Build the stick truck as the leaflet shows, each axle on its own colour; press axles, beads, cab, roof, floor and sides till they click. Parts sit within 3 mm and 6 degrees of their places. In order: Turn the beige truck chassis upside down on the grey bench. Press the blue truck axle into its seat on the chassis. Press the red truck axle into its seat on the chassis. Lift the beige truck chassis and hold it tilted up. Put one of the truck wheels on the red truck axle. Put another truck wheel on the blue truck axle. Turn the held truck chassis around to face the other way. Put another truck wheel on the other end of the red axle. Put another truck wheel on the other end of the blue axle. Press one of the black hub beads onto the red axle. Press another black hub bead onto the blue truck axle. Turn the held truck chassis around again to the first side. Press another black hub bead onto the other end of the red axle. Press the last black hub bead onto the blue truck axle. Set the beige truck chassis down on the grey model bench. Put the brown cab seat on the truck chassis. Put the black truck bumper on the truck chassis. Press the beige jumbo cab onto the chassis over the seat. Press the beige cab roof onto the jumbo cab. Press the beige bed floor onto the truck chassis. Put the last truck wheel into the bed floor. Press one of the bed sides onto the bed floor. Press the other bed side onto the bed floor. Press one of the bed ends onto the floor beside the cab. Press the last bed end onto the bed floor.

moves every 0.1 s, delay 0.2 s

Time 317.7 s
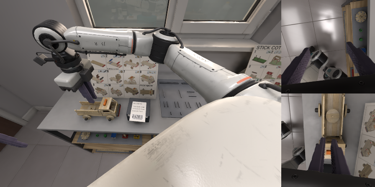C549 R446588316499600501517499599014e520532329 L399590255500600499502501600087e376527185 E467549

R562507513499515499540
R562507513499515499540
R562507513499515499540
R562507513499516499540
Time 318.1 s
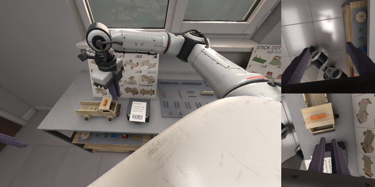C549 R473591323499600501538500592017e547536336 L399590255500600499502501600087e376527185 E467549

R562507513499516499534
R562507513499515499500
R561507513499515499500
R561507513499515499500
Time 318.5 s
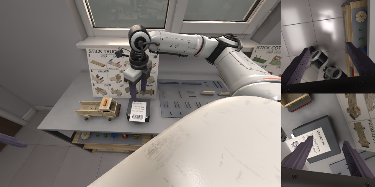C549 R500593329499600500559500581081e575538333 L399590255500600499502501600087e376527185 E467549

R561507513500515499500
R561507513500515499500
R561506513499515499500
R561506513499515499500
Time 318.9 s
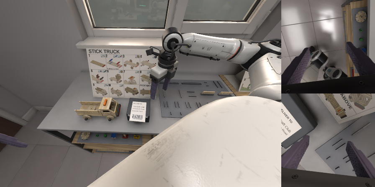C549 R527596335499600500576501565088e601537320 L399590255500600499502501600087e376527185 E467549

R561506513500515499500
R560505513500515499500
R560506513500515499500e520493464
R561506514500515499500e515497469
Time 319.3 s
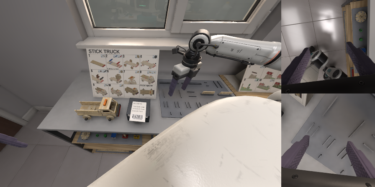C549 R554599341499600499589501546088e618533301 L399590255500600499502501600087e376527185 E467549

R561506514501514499500
R560506513501514499500
R559506513500515499500
R558506513500515499500
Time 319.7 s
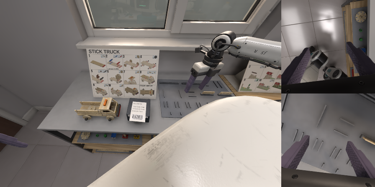C549 R581602347499600499597501524088e625531286 L398590255500600499502501600087e376527185 E467549

R549506511500512499500e502502494
R538506508500509499500
R524510505501506499500
R513515503501503499500
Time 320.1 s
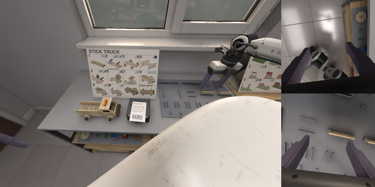C549 R605604353499600499600501503088e627530281 L399590255500600499502501600087e376527185 E467549

R505514502
R500510501500500500500
R499505500
hold
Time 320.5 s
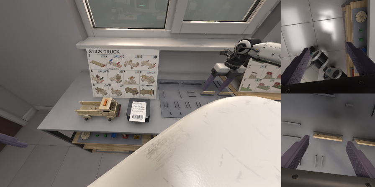C549 R613610354500600500600500497088e627530282 L399590255500600499502501600087e376527185 E467549

R500500500
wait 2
R500503500
R500507500
R500512500
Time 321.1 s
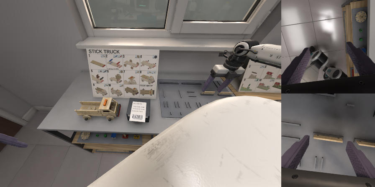C549 R613611354500600499600500497088e627530282 L399590255500600499502501600087e376527185 E467549

R500515500
R500513500
R499509501501501499500
hold
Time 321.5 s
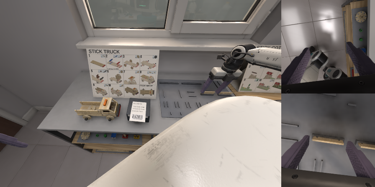C549 R613616354500600499600500497088e626530283 L399590255500600499502501600087e376527185 E467549

R500501500
hold
R500500499500500500460
R500500500500500500460
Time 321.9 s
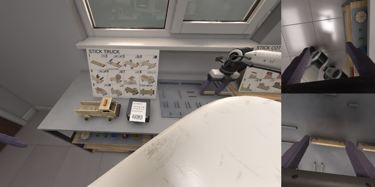C549 R612618354501600500600499497088e626530283 L399590255500600499502501600087e376527185 E467549

R500500500500500500460
R500500500500500500460
R500500500500500500490
R500500500500500500490
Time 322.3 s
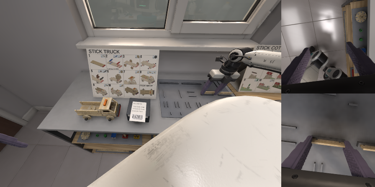C549 R612618354501600500600499497073e626530283 L399590255500600499502501600087e376527185 E467549

R500500500500500500490
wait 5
R500497500
R500494500
R500489500
R498484500
R493482498499498500500
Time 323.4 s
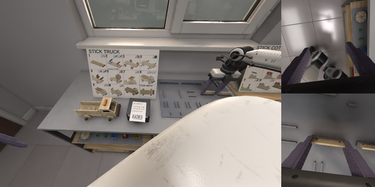C549 R613616354501600500600499497073e626530283 L399590255500600499502501600087e376527185 E467549

R486482497499495500500
R473485495500492501500e501504498
R460488492500489501500
R449490490500486500500
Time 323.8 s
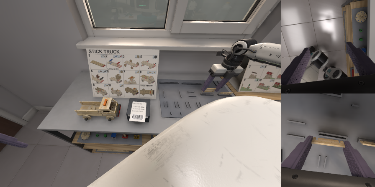C549 R608609353501600500600499502073e627529282 L399590255500600499502501600087e376527185 E467549

R441492488499485500500
R438492488499484500500
R439492488499483501500
R439492488499483501500
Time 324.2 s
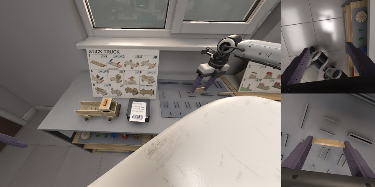C549 R584604348501600500597499523073e626530285 L399590255500600499502501600087e376527185 E467549

R439492488499484501500
R439492488500484501500
R439492488500484501500
R439491488500483500500
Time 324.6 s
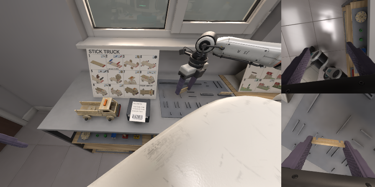C549 R557601343501600500588500547073e620533298 L399590255500600499502501600087e376527185 E467549

R439491488499483500500e460507543 Le500500499
R439492488499484501500e456505540
R439492488500484501500e451502537
R439492488500483501500
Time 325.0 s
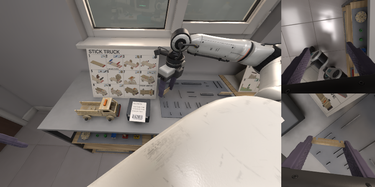C549 R530597337501600500573500568073e605537316 L399590255500600499502501600087e376527185 E467549

R439491488500483501500
R439491488500484501500
R439492488500484500500
R439492488500484501500
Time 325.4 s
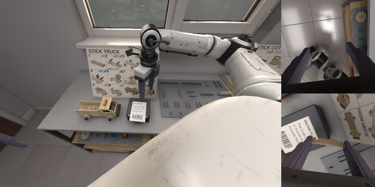C549 R503593331501600499554500584073e581537331 L399590255500600499502501600087e376527185 E467549

R439492488500484501500
R439491488500483501500
R439492488501483501500
R441493488501484502500
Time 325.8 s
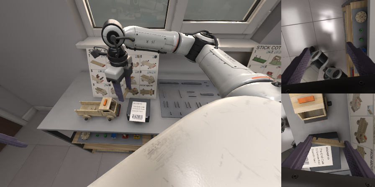C549 R476589326501600499531501595073e552536336 L398590255500600499502501600087e376527185 E467549

R445495490500485502500
R456502493500488501500
R468510495501492501500
R481519497501495501500
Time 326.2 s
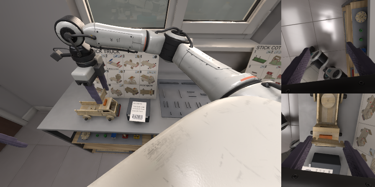C549 R452586320501600499508501600073e526533332 L399590255500600499502501600087e376527185 E467549

R492525500
R498525501
R500521501500500501500
R500514500
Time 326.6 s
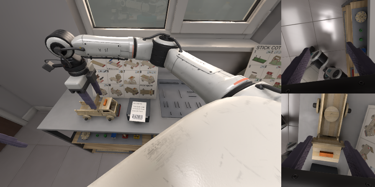C549 R444595319501600500501500600073e518536328 L399590255500600499502501600087e376527185 E467549

R500509500
hold
hold
hold
